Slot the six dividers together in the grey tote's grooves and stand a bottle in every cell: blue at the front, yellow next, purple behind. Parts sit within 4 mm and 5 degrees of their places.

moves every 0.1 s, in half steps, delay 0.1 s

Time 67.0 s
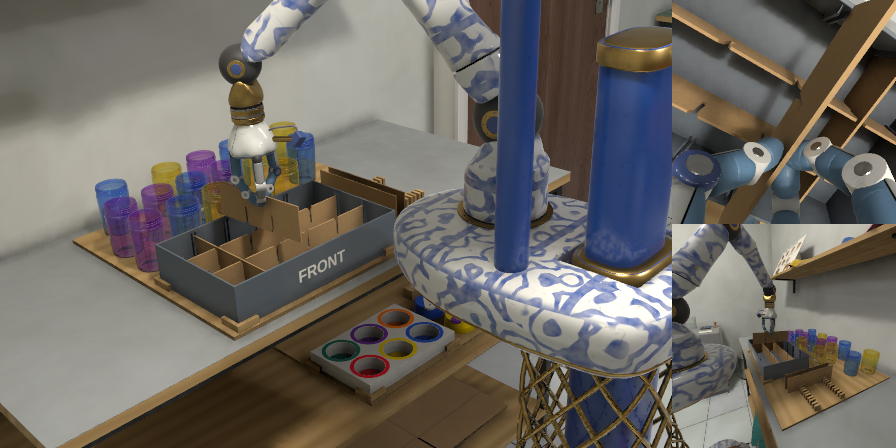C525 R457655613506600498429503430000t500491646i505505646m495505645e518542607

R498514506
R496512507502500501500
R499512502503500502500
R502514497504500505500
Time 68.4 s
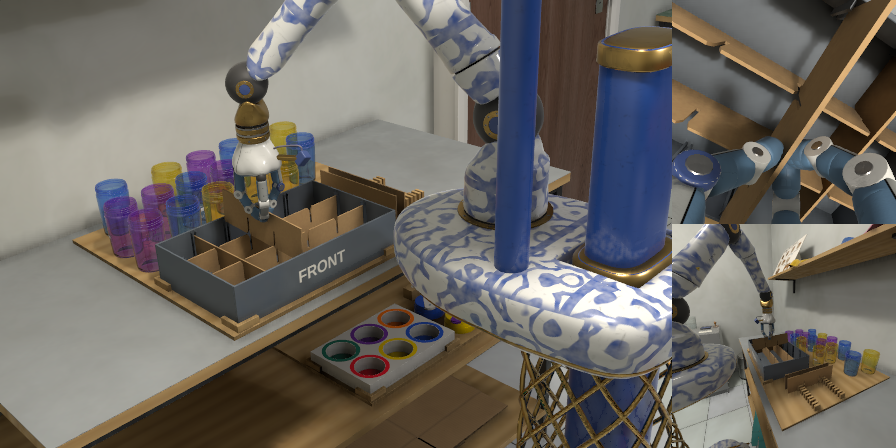C525 R457662612502600503428504431001t500491647i506505646m495505645e515543605

R499498502t500498499i501500499m498500499
R500492500t500498499i501501499m498501499
R500480500t500492499i509505499m491504500
R501468503t500487500i514507500m486507501
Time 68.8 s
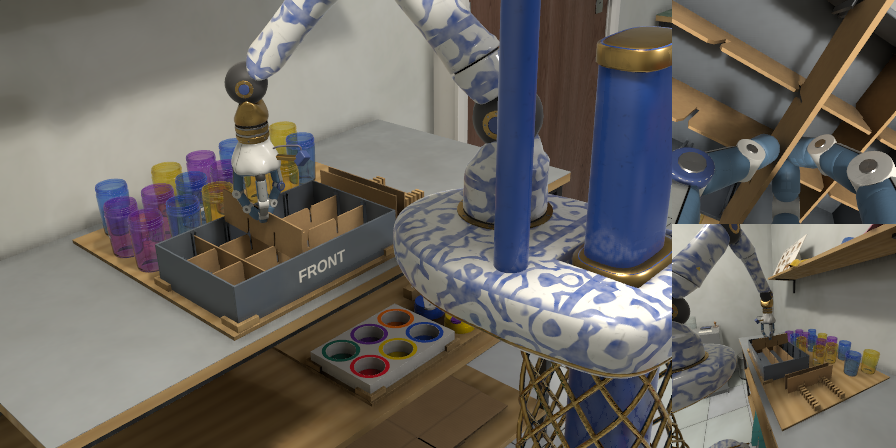C525 R457661612502600503428503430005t500488646i508506646m492506645e516543605

R502462508t500483501i517509501m482509502
R502462516497500501500t500482500i517509501m482510501
R502476530494500501500t500487500i513507501m487507501
R503496538493500503500i508504500
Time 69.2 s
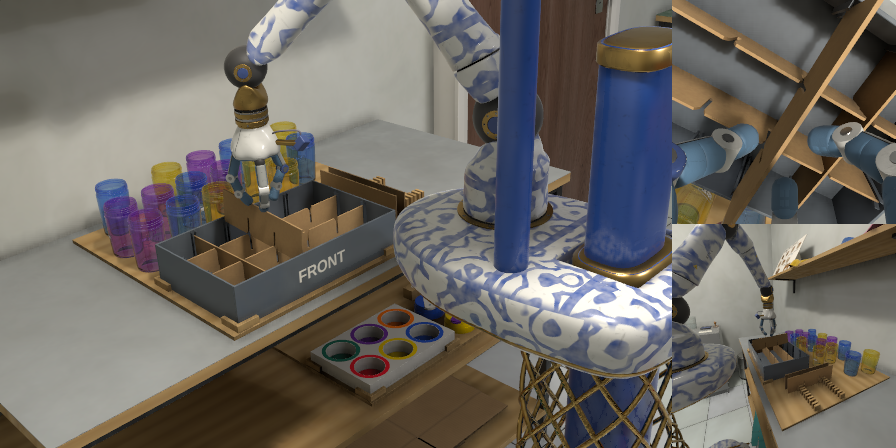C525 R457654614501600502428503430042t500470647i524515647m476515646e520540605

R503512528
R501520513
R499526502
R500534500
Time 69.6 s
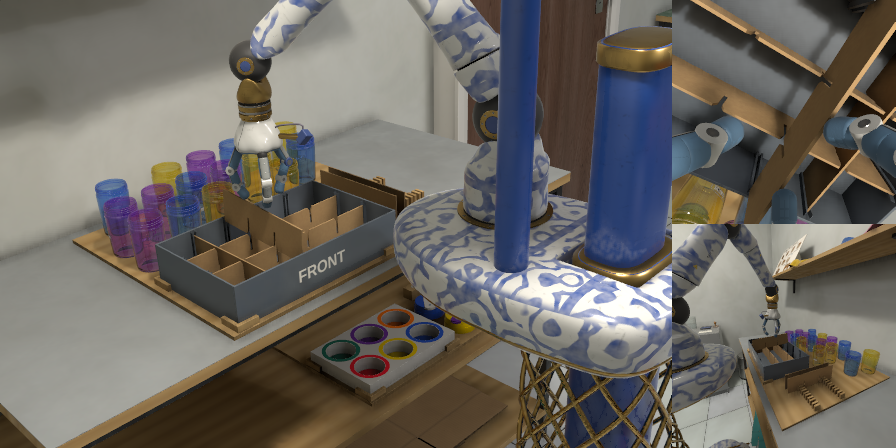C525 R457655619500600499428500430058t500463647i532519647m468519647e520542609

R500546500
R500554500
R501556498
R503550499
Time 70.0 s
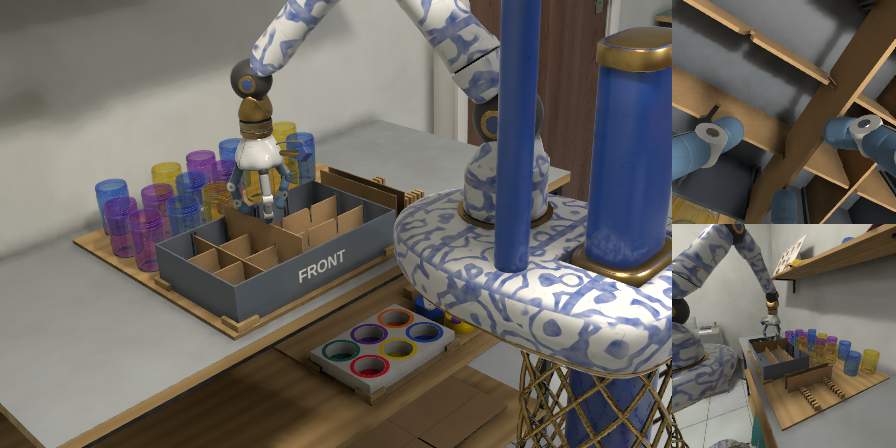C525 R457664619500600499428500430058t500463647i531518646m468519647e515545611

R500538500
R500524500
R500512500i502500501
hold
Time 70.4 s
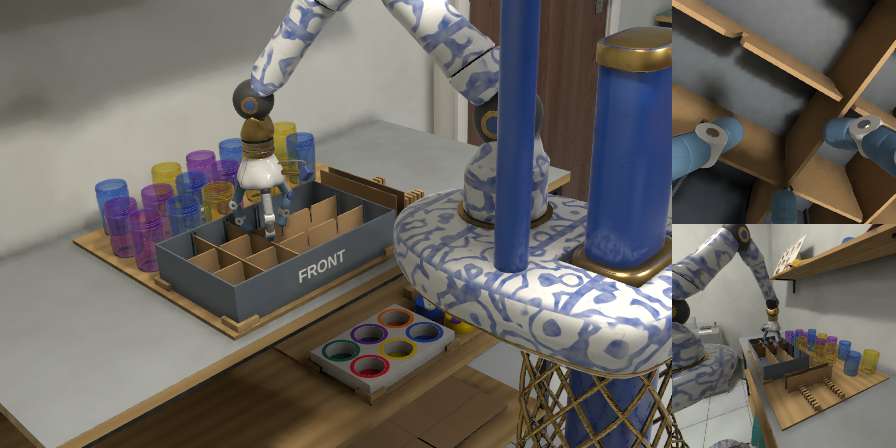C525 R457672619500600499428500430057t500463647i531518646m468519646e511549613

hold
R504492505
R512480515t500503500i499499500m502499500
R531478540t500508500i493496500m507496500
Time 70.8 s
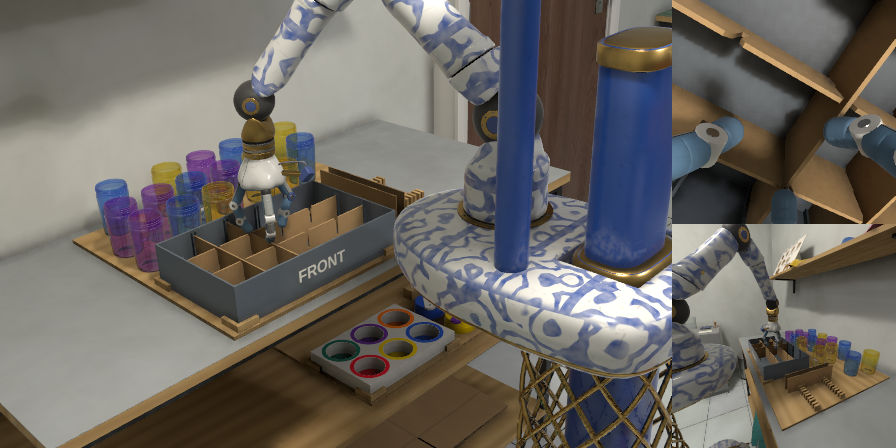C525 R457672620500600499428500430058t500463647i532518647m468519647e512549613

R555482566t500512500i489494500m510494500
R572486587t500512500i489494500m510494500
R578484599t500511500i489494500m510494500
R578484599t500503499i495497498m505497498
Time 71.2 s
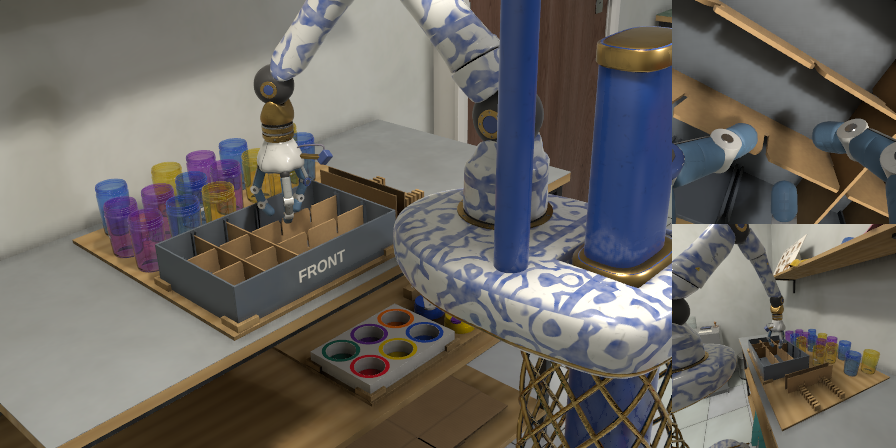C525 R468668633500600499428499430038t500474647i524514647m476514647e521545618

R576486595t500510496i487493494m513492494
R573494592t500502500i497499500m503498500
R573502592t500506499i493496498m506496498
R577506597t500497502i504502503m496503503
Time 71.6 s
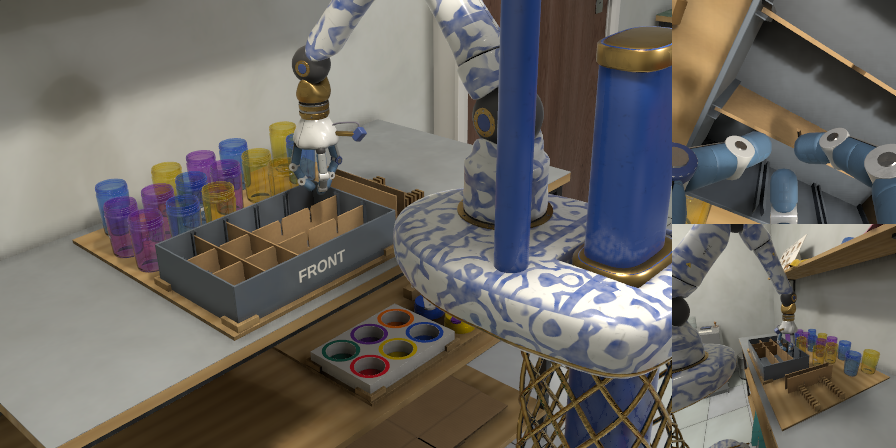C525 R484666653500600499428499430015t500483644i513508644m487507643e532543625

R580506600t500503499i496498499m503498499
R578506596t500498501i503502502m497502502
R567506584t500499501
R546510557
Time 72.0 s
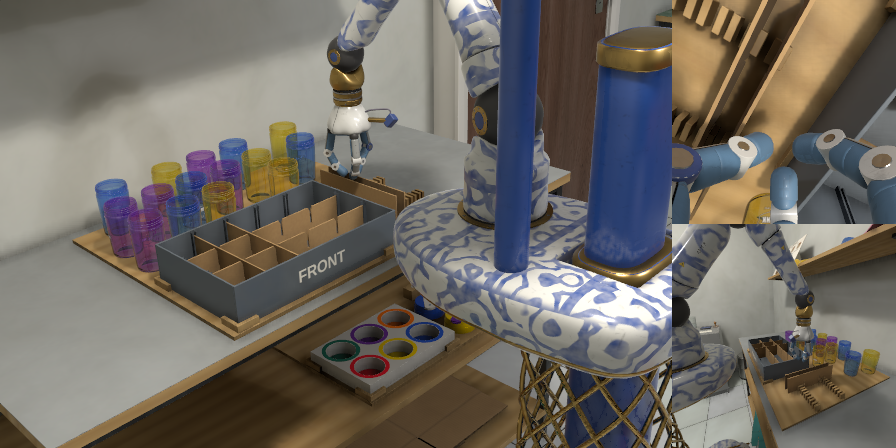C525 R500667674500600499428499430015t500484645i513508645m487508645e541546635

R525516531i502501501
R509512511
R502504501
hold
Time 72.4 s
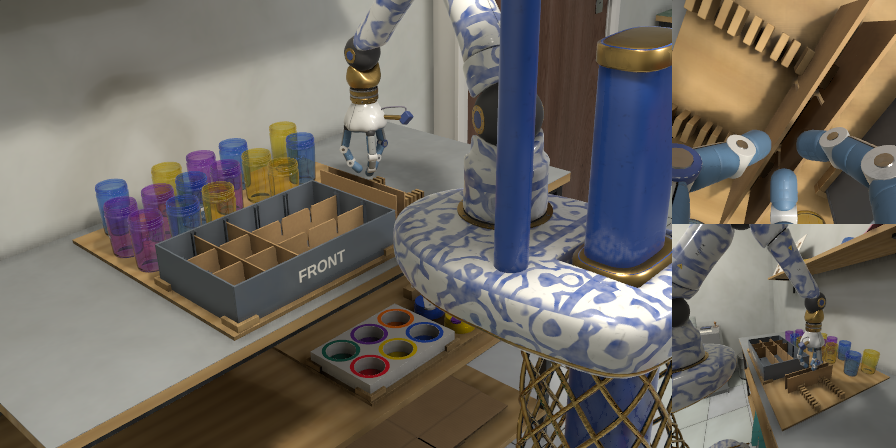C525 R507670683500600499428499430020t500482647i515509647m484509646e545549639

hold
R501510498
R501522498
R500528500
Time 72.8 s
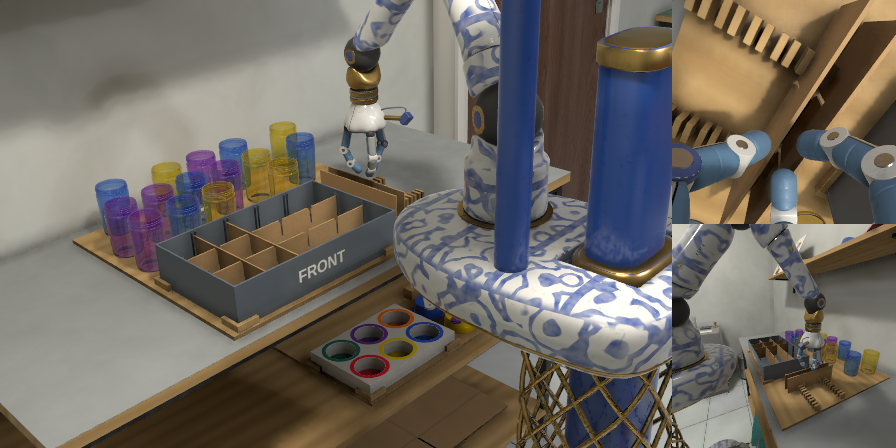C525 R507670682500600499428500430020t500482647i516509647m484509646e544549639

R500528500t500503500i497498500m502499500
R501528498t500505500i496497500m503498500
R500524500t500505500i495497500m504498500
R500514500t500505500i495497500m504498500
